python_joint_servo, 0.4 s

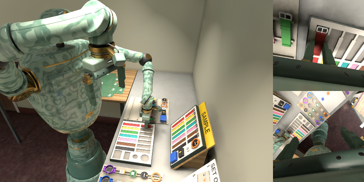R joints 142 22 -117 73 -89 122 -173, 463 -158 583, 3 0 -100, -10 -99 0, 110. L joints 66 53 -108 104 81 -68 104, 354 279 32, 0 0 -100, 41 -91 0, 21. Torso joints 472. Base. Camera 790 -491 885, -46 70 -55, 83 55 -1
right.servo_j([2.477, 0.387, -2.044, 1.272, -1.555, 2.127, -3.016])
right.gripper.move(0.110)
left.servo_j([1.158, 0.932, -1.879, 1.817, 1.410, -1.191, 1.814])
left.gripper.move(0.021)
torso.move(0.472)
base.move(0.000, 0.000, 0.000)

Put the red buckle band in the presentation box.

left.servo_j([1.159, 0.927, -1.880, 1.813, 1.411, -1.199, 1.821])
left.gripper.move(0.036)
